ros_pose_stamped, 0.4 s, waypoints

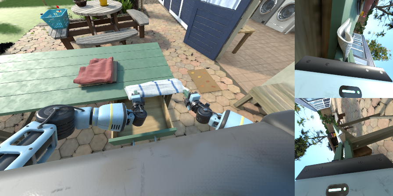R 536 -338 812, 97 2 -26, -26 0 -97, 6. L 577 -6 821, 96 0 -27, 27 1 96, 8. Base. Head -10 55. Camera 168 -13 1339, 57 -10 -82, -17 -98 0
right_pose: {position: {x: 0.5357, y: -0.3382, z: 0.8115}, orientation: {x: -0.566, y: 0.557, z: -0.426, w: 0.434}}
right_gripper: {position: 0.0056}
left_pose: {position: {x: 0.5773, y: -0.0059, z: 0.8214}, orientation: {x: 0.562, y: 0.566, z: 0.426, w: 0.427}}
left_gripper: {position: 0.0082}
base: {forward: 0.0000, left: 0.0000, turn_left: 0.000}
head: {pan: -0.175, tilt: 0.959}

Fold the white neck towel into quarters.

right_pose: {position: {x: 0.5362, y: -0.3405, z: 0.8094}, orientation: {x: -0.568, y: 0.554, z: -0.424, w: 0.436}}
right_gripper: {position: 0.0308}
left_pose: {position: {x: 0.5771, y: -0.0060, z: 0.8214}, orientation: {x: 0.562, y: 0.565, z: 0.427, w: 0.428}}
left_gripper: {position: 0.0085}
head: {pan: -0.173, tilt: 0.959}
